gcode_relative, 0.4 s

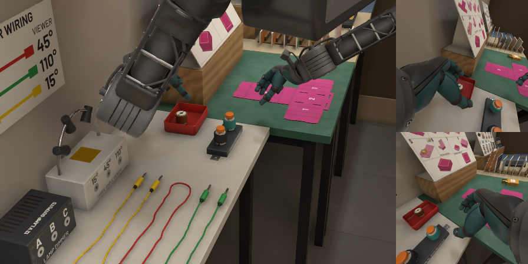R 269 -284 972, 49 37 -79, 60 -80 -1, 53, tips 15 13 124, 24 81 126, 6 81 125, -10 40 66. L 431 -120 1015, -32 -50 -80, -83 55 -1, 70, tips 16 -4 125, 24 -90 125, 6 -90 125, -10 -40 66. Base. Camera -466 964 1722, 53 -68 -52, -80 -60 -3

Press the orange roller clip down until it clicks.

T2 G91 G1 X2.9 Y2.5 Z0.7 A-0.7 B0.8 C0.7 S70.5
